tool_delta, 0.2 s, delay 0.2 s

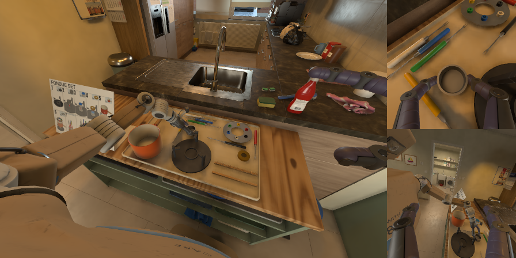R 173 98 139, -94 7 32, 31 -13 94, 126, tips 0 -74 146, 0 74 147. L -20 552 542, 54 80 26, 44 -1 -90, 51, tips 0 36 146, 0 -32 146. Base. Head 22 45. Camera 585, 0 71 70, 100 0 0

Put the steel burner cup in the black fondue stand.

R500500500500500500500 L509499480499500501485t500486497i500521495 B500500500 E500499
